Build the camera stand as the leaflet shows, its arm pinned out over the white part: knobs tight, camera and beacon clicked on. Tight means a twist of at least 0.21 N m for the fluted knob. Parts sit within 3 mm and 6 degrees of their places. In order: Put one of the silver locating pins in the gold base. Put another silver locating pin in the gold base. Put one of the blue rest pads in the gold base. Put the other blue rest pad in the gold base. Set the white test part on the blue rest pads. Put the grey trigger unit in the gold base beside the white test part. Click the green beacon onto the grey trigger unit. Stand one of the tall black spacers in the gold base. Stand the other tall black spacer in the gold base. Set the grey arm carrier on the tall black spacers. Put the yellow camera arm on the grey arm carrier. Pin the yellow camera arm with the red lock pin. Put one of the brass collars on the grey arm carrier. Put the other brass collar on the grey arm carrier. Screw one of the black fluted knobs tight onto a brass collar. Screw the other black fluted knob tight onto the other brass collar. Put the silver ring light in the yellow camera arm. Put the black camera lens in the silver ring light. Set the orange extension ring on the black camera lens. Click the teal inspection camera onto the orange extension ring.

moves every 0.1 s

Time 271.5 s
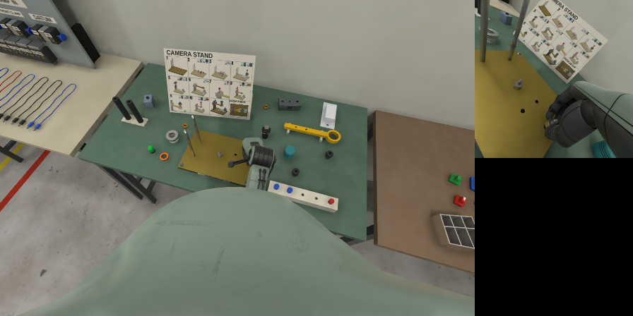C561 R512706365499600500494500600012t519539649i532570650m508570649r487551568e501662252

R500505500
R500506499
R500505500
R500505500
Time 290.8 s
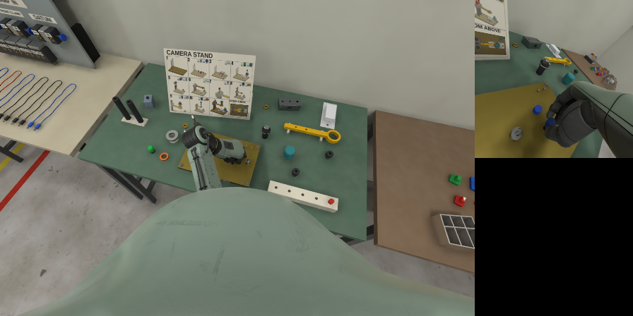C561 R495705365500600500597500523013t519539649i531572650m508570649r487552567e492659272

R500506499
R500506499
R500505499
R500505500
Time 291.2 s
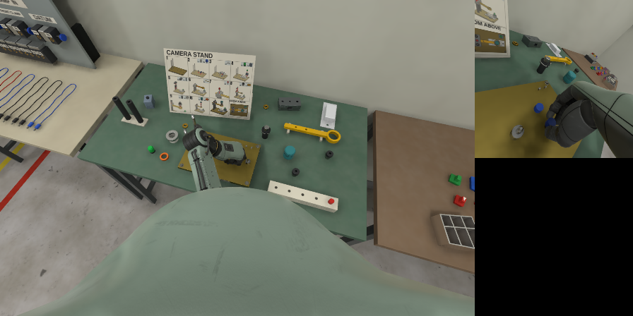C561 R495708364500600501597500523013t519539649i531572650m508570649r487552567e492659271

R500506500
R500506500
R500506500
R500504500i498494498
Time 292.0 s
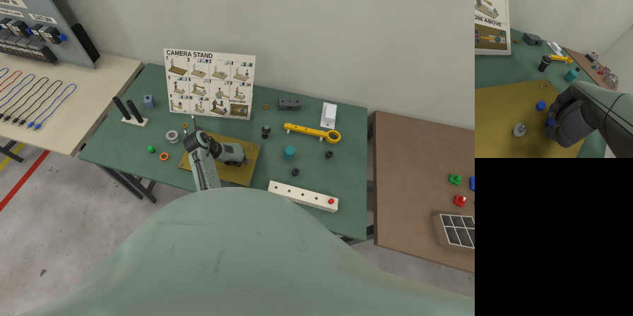C561 R495711364500600501597500523013t519539649i531572650m508570649r487552567e492659271

Rt501507498i499496499m500497499
Rt500501500i499500500m500499500
R500500500t500499500i500501500m500501500
Rt500499500i500501500
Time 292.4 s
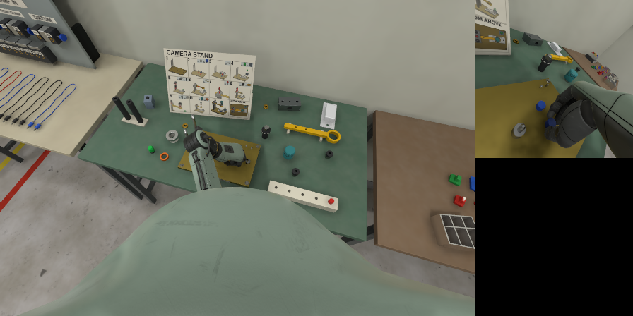C561 R495710364500600501597500523015t519538649i531573650m508571649r487552567e492659271

Rt500499500i500501500m500501500
Rt500499500i500501500m500502500
Rt500495500i500505500m500505500
Rt500491500i500508500m500511500r500498505
Rt501489500i500507500r500496508
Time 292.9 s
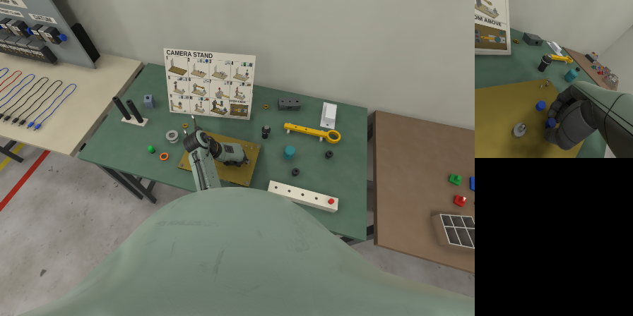C561 R495710364500600501597500523025t519533649i531578650m508577649r487551568e492659271

Rr500498509
Rt501495499r500499507
R500495500t500496499i500503500m500502500
R500486500t500497500i500506500m500505500r500500503
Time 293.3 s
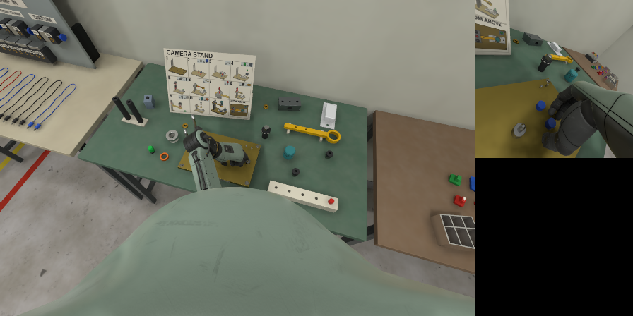C561 R495710364500600501597500523039t520525648i531583650m508583650r487548578e492659271

R505475502t500495501i500509500m500508500
R514467507500501500500t500493501i500510500m500510500r500500501
R526470512t500491500i500510500m500511500
R538485517500502500500t500490500i500511500m500511500
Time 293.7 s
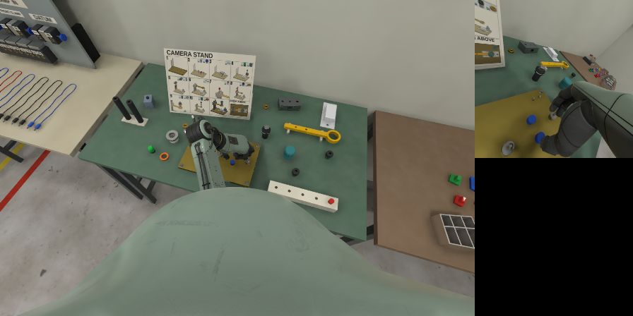C561 R501697367500600501597500522058t520517649i531595650m508595650r487549580e493659274

R545496519
R548500518500501499500
R549499516500501499500
R549497515500502499500
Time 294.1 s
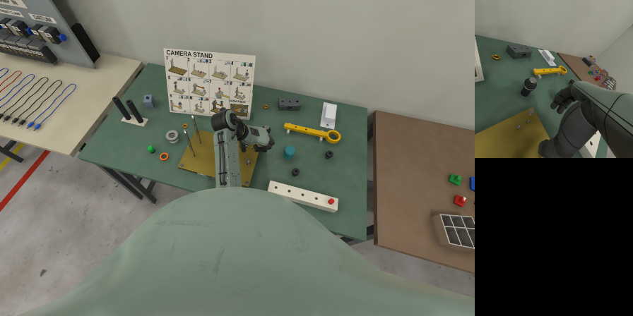C561 R521696375499600500598500520073t520510649i531602650m508602650r487549580e497657280

R548496516
R547497519501503499500
R546498522501504500500
R542500525500505500500
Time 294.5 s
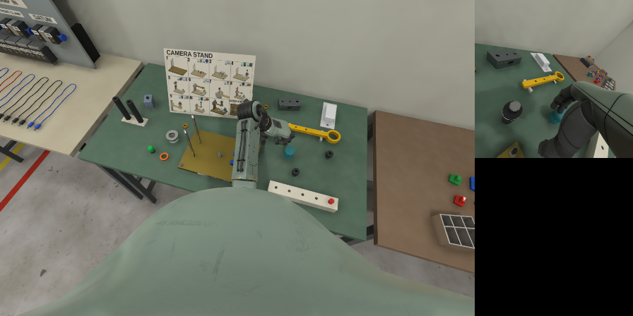C561 R542695383499600500599501516073t520510649i531602650m508602650r487549580e504653290

R534502524500505499500
R523502519501504499500
R513502511
R505501504501501499500
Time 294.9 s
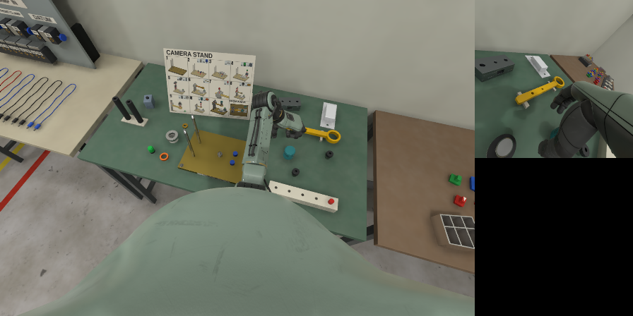C561 R554696391499600500599501510073t520510649i531602650m508602650r487549580e509647299

hold
hold
hold
R500500501 B503500499
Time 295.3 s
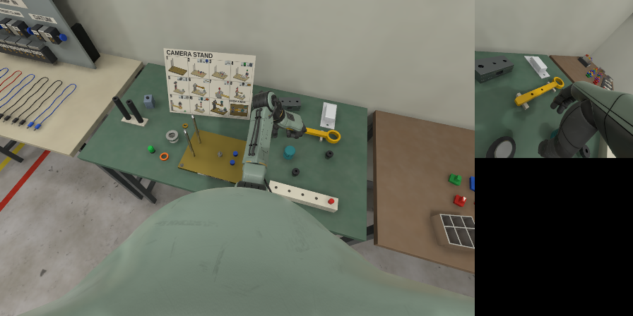C561 R554696391500600501600500510073t520510649i531602650m508602650r487549580e509647299

B512500497
B525500494
B538500490
B546499488
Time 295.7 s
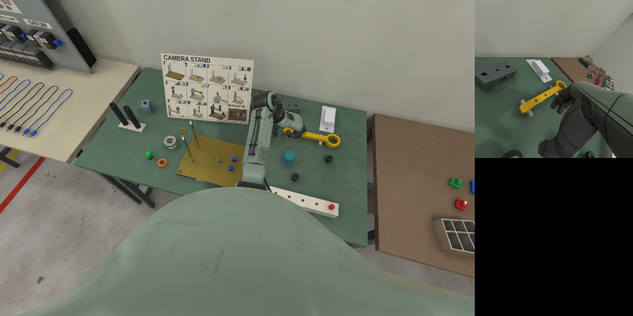C561 R554695392500600501600500510073t520510649i531602650m508602650r487549580e509647301

B550499487
B548499489
B542500490
B532500492
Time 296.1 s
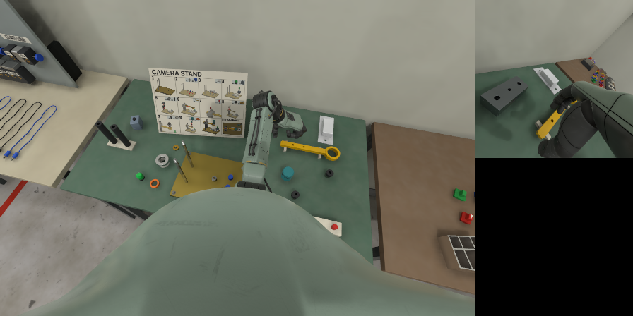C561 R554696391500600500600500510073t520510649i531602650m508602650r487549580e509647299

B520500494
B509500496
R500498497 B510500489
B520499476
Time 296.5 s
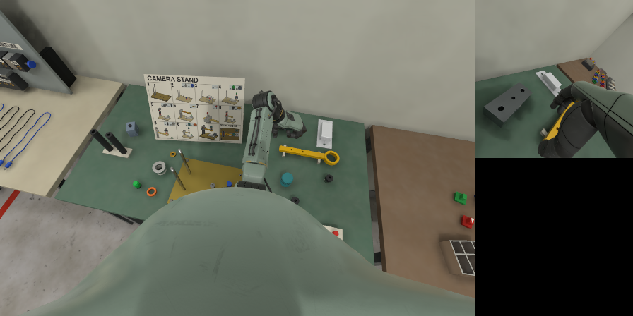C561 R554696392500600501600500510073t520510649i531602650m508602650r487549580e509647300

R501501501 B532499462
B540498454
B545498448
R502500501 B546498447
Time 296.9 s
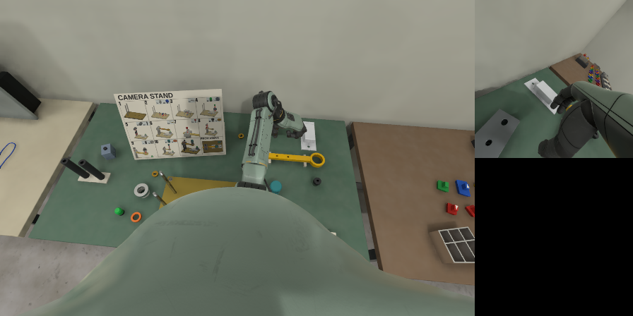C561 R554696391500600500600500510073t520510649i531602650m508602650r487549580e509647298

B542498450
B535498457
B526499470
R499499499 B515499485
